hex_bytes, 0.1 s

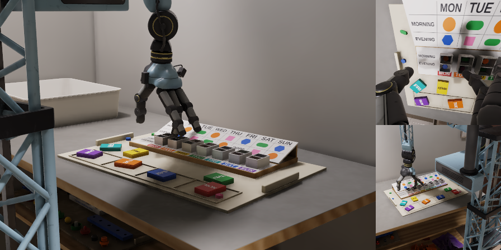R -86 316 1462, -7 99 8, 72 11 -68, 119, tips 0 -73 176, 30 124 157, 0 70 178, -30 125 157. Camera 1199, 0 22 98, 100 0 0

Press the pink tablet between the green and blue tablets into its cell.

7FC80883D801804816376800800800800800800800800800800800800
